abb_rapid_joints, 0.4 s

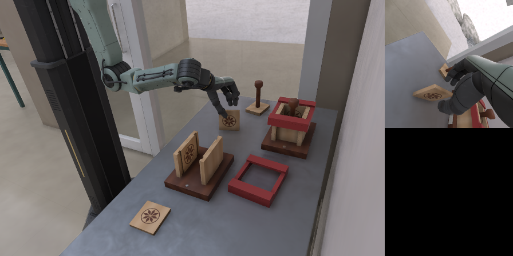R joints 6 3 104 47 -87 -91, 544 115 106, 35 13 -93, 6 98 17, 54, tips 20 18 149, 31 92 150, 8 91 150, -13 48 80. Torso joints 751. Base. Camera 878 -772 635, -41 73 -54, 89 44 -9
MoveAbsJ [5.7,3.0,104.0,46.7,-87.1,-91.1], vmax, fine, tool0;
g_MoveTo 54.1;
Set_thumb [19.6,18.2,148.9];
Set_index [30.5,91.7,150.1];
Set_middle [8.1,91.2,149.7];
Set_ring [-13.4,48.3,79.9];
Set_torso [751.5];
Set_base [0.0,0.0,0.0];

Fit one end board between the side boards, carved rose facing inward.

MoveAbsJ [4.8,2.6,104.7,45.5,-89.7,-106.1], vmax, fine, tool0;
g_MoveTo 39.7;
Set_thumb [19.6,25.5,148.9];
Set_index [30.5,83.4,150.1];
Set_middle [8.1,82.9,149.7];
Set_ring [-13.4,48.4,79.4];
